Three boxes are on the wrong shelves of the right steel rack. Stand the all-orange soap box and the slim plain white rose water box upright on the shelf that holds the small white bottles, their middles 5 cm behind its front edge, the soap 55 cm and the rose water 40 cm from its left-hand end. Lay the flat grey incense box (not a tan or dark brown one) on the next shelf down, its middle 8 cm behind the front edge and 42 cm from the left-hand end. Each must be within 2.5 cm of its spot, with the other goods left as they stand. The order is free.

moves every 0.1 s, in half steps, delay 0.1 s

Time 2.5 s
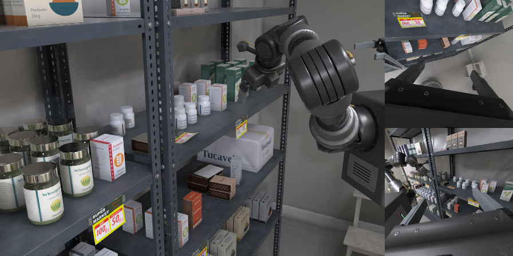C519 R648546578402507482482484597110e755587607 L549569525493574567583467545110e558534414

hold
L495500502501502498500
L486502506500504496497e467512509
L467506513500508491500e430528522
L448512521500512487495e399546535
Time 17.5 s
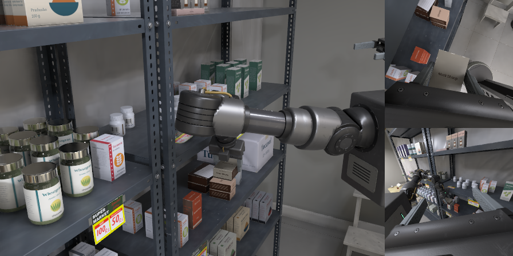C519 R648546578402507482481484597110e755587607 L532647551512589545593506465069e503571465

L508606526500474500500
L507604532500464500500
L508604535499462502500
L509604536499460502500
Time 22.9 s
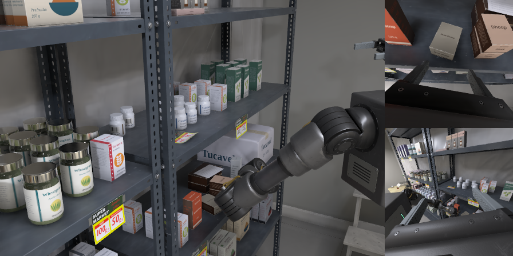C519 R648546578402507482481484597110e755587607 L539703592442571540562506579093e533652512

L497496492502502501500
L491492482506504505507
L481484466510506511500
L472476449513506515512
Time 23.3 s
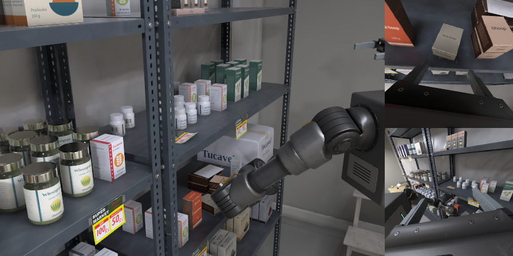C519 R648546578402507482482484597110e755587607 L538701588440567544563505577100e526646512

L463466433515506516500
L456454425516502517500
L453440426514496513500
L454434434508490506500
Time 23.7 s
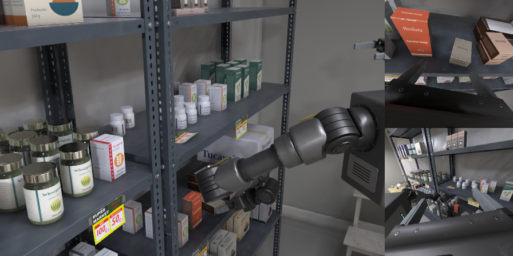C519 R648546578402507482481484597110e755587607 L530692574435555552564504577106e515634505

L447432448504484500500
L443434466502480496500
L436442485500480496500
L432454498500480496500e496490438
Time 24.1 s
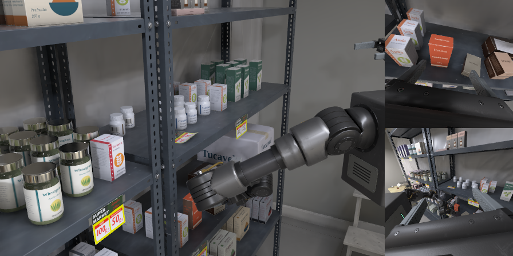C519 R648546578402507482481484597110e755587607 L518679566430556544554502584106e511630486

L431466509502482496500
L439476515502486496500
L456484512502490496500
L471490508501494498500
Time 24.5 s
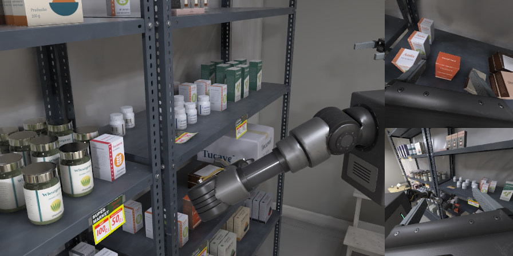C519 R648546578402507482481484597110e755587607 L507675568427558537545500589106e512631480

L485494504
hold
hold
hold
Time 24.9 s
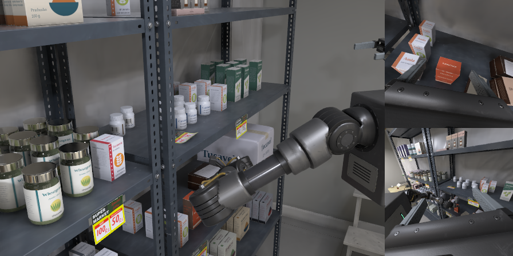C519 R648546578402507482481484597110e755587607 L504674569427558536544500590106e513634478

L497506501
L494516504
L487528509
L480538513
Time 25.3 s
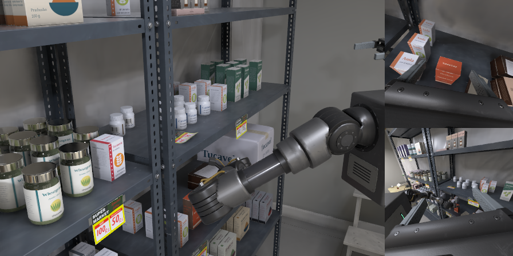C519 R648546578402507482482484597110e755587607 L503676569427558536544500590106e512632480

L475548515
L472552516500502500500
L475552515
L474548512e491482531
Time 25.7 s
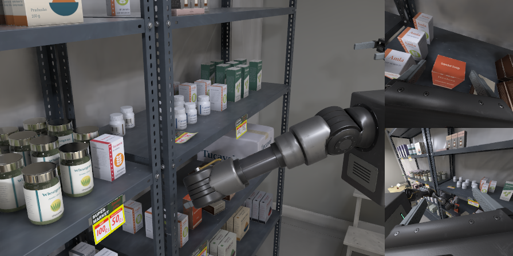C519 R648546578402507483482484597110e755587607 L497686573426557536544500590106e508624488

L480544508
L484536506
L491524505
L496514505
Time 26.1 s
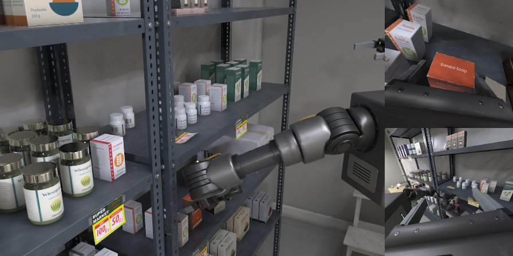C519 R648546578402507482482484597110e755587607 L493694575427558536544500590106e508624492

hold
hold
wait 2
L500500500500500500460
L500500500500500500460
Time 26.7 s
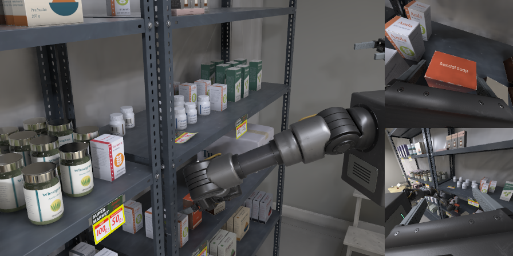C519 R648546578402507482481484597110e755587607 L493694575427558536545500590106e508624492

L500500500500500500460
L500500500500500500460
L500500500500500500460
L501500498500500500490
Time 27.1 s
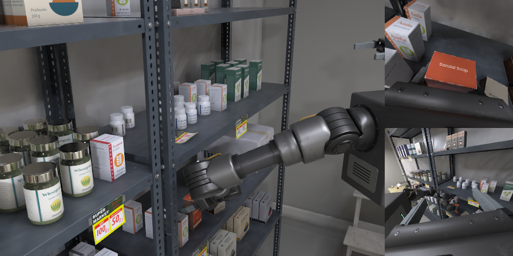C519 R648546578402507482482484597110e755587607 L493694575427558536545500590069e508624492

L501500498500500500490
L500500500500500500490
L500498500500500500490
L500492500500500500490
L500482500
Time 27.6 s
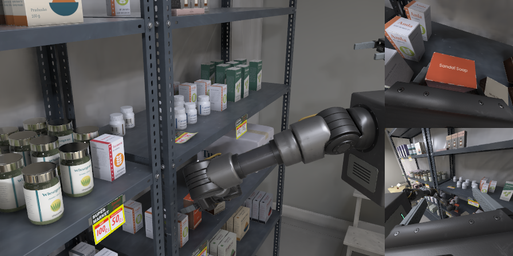C519 R648546578402507482482484597110e755587607 L493694575427558536545500590068e508624492

L500476500
L501478498
L501486498
hold
